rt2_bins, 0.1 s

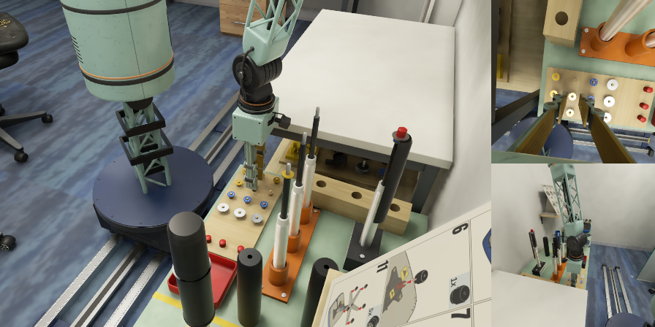R 188 -511 64, 0 0 -100, -78 -63 0, 32. Base. Camera -213 -1197 799, 36 67 -65, 88 -48 0

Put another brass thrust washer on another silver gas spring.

0 128 128 126 128 128 128 209 128 128 128
